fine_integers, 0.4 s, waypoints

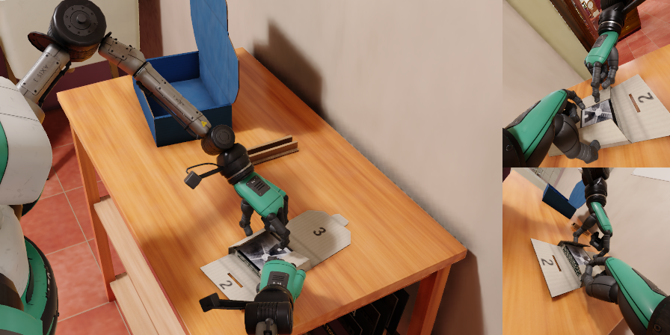R 503 50 6, 17 33 -93, 43 83 37, 0, tips 33 78 94, 25 107 122, 5 40 64, -10 38 59, -22 37 54. L 522 163 36, 9 -12 -99, -58 80 -15, 45, tips 16 -4 118, 15 -85 118, 6 -44 74, -10 -40 66, -22 -39 60. Camera 237 -678 924, 23 75 -62, 96 -28 0
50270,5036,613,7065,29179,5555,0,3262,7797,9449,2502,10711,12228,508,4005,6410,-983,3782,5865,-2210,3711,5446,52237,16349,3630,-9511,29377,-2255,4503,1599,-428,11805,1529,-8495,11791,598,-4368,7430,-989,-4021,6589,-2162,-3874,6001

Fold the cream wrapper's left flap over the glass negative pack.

50042,5309,-296,6925,29399,5114,0,3269,7812,9427,3002,10411,12328,506,4007,6400,-986,3787,5846,-2196,3713,5445,52535,15938,2748,-9353,29463,-2392,2684,1639,-1517,11471,1526,-8492,11794,599,-4368,7438,-1018,-4020,6656,-2141,-3875,6013
